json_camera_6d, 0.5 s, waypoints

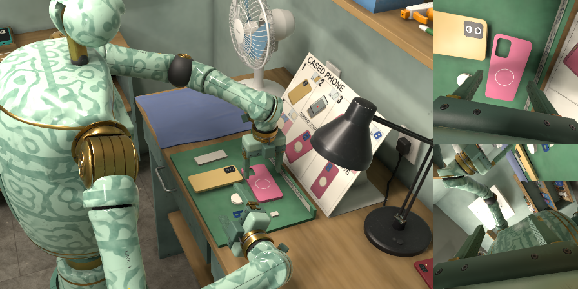R 34 138 1274, -37 -56 74, -36 82 44, 84. L 128 73 1540, 0 80 60, 95 -19 24, 84. Base. Camera 1045, 0 -80 -60
{"right": {"position": [0.034, 0.138, 1.274], "rotation": [0.856, 0.101, 0.506, -0.358, 0.823, 0.442], "gripper": 0.084}, "left": {"position": [0.128, 0.073, 1.540], "rotation": [-0.306, -0.570, 0.762, 0.952, -0.188, 0.242], "gripper": 0.084}, "base": [0.000, 0.000, 0.000]}

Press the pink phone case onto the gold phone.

{"right": {"position": [0.034, 0.138, 1.274], "rotation": [0.856, 0.101, 0.506, -0.358, 0.823, 0.442], "gripper": 0.084}, "left": {"position": [0.128, 0.092, 1.554], "rotation": [-0.314, -0.572, 0.758, 0.949, -0.185, 0.254], "gripper": 0.084}, "base": [0.000, 0.000, 0.000]}
